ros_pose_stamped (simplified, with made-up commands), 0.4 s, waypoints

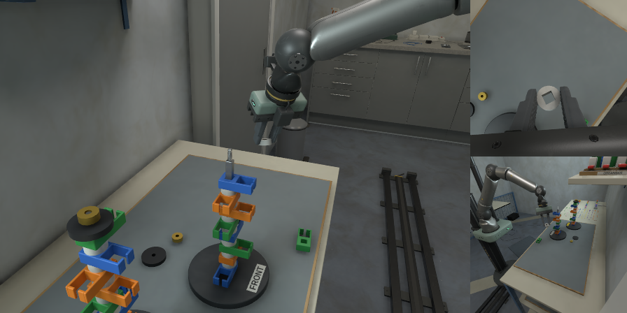R 650 40 247, 27 -27 -92, -77 -64 -4, 28. Base. Camera 496 734 566, 27 -84 -46, -95 -32 2
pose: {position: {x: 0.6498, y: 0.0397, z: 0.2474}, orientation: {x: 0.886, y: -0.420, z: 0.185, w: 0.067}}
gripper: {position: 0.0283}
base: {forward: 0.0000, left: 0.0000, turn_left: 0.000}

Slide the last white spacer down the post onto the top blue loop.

pose: {position: {x: 0.6587, y: 0.1722, z: 0.3165}, orientation: {x: 0.917, y: -0.273, z: 0.281, w: 0.074}}
gripper: {position: 0.0000}
base: {forward: 0.0000, left: 0.0001, turn_left: 0.000}
